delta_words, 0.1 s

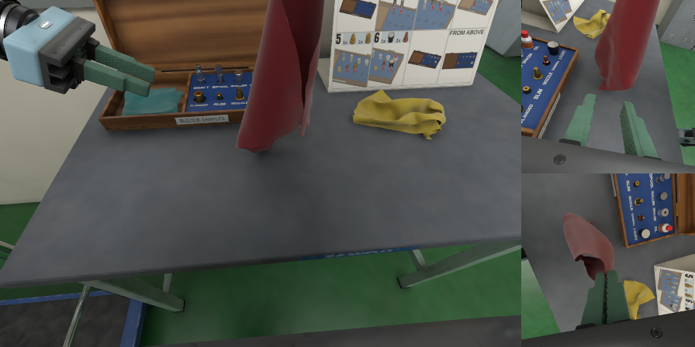R 44 22 309, -4 98 21, -11 -21 97, 2. L -172 174 302, 87 49 9, 12 -2 -99, 31. Base. Head -4 53. Camera 354, 0 80 60, 100 0 0

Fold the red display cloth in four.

R right 4 up 10 tipnear 3 cw 2 tipright 1 close 2 L down 9 near 2 tipaway 1 cw 2 tipright 3 B500500500
